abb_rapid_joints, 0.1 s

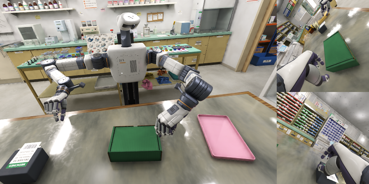R joints 76 89 -83 129 5 -41 93, 561 -355 165, 68 7 -73, 73 -10 67, 10, tips 15 29 124, 16 65 126, 6 43 74, -10 40 66, -21 39 60. L joints 82 24 -60 54 98 -78 -57, 702 117 138, 14 -6 -99, -15 99 -8, 22, tips 15 -21 124, 15 -73 125, 6 -43 74, -10 -40 66, -22 -39 59. Torso joints 568. Base. Camera 1041 -15 569, -84 7 -53, 12 99 -5
T_ROB_R: MoveAbsJ [76.2,88.8,-83.0,129.3,5.1,-41.0,93.0], vmax, fine, tool0;
T_ROB_R: g_MoveTo 9.7;
T_ROB_R: Set_thumb [15.1,29.4,124.3];
T_ROB_R: Set_index [15.6,65.1,125.7];
T_ROB_R: Set_middle [6.3,43.2,74.3];
T_ROB_R: Set_ring [-9.7,39.9,66.5];
T_ROB_R: Set_little [-21.4,39.2,60.0];
T_ROB_L: MoveAbsJ [82.5,23.8,-59.8,53.9,98.0,-77.8,-57.4], vmax, fine, tool0;
T_ROB_L: g_MoveTo 21.9;
T_ROB_L: Set_thumb [15.4,-21.3,124.2];
T_ROB_L: Set_index [15.2,-72.8,125.0];
T_ROB_L: Set_middle [6.3,-43.5,73.7];
T_ROB_L: Set_ring [-9.9,-40.2,65.7];
T_ROB_L: Set_little [-21.7,-38.9,59.3];
Set_torso [568.5];
Set_base [0.0,0.0,0.0];

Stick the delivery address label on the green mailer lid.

T_ROB_R: MoveAbsJ [72.6,95.3,-87.3,124.7,-25.4,-33.3,115.8], vmax, fine, tool0;
T_ROB_R: g_MoveTo 8.7;
T_ROB_R: Set_thumb [15.0,30.1,124.5];
T_ROB_R: Set_index [15.5,64.8,125.7];
T_ROB_R: Set_middle [6.1,42.9,74.2];
T_ROB_R: Set_ring [-9.6,40.0,66.3];
T_ROB_R: Set_little [-21.2,39.3,60.1];
T_ROB_L: MoveAbsJ [83.2,22.3,-59.7,52.4,98.1,-80.0,-65.2], vmax, fine, tool0;
T_ROB_L: g_MoveTo 20.8;
T_ROB_L: Set_thumb [15.3,-23.4,123.9];
T_ROB_L: Set_index [15.5,-70.1,124.7];
T_ROB_L: Set_middle [6.6,-43.6,74.0];
T_ROB_L: Set_ring [-9.4,-40.3,66.0];
T_ROB_L: Set_little [-21.5,-38.9,59.0];
Set_base [0.0,-0.1,0.0];
